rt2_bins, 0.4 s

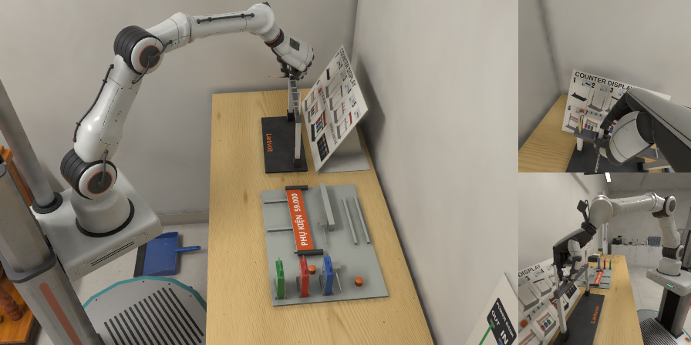R 840 74 259, 14 33 -93, 75 -66 -12, 9, tips 22 44 176, 22 86 178, 9 64 89, -14 62 79, -31 59 72. Base. Camera -112 -1056 1168, 42 60 -68, 80 -60 -3

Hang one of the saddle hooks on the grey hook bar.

0 128 128 125 121 118 129 255 128 128 128 128 128 128 128 128 128 128 128 128 128 128 128 128 128 128
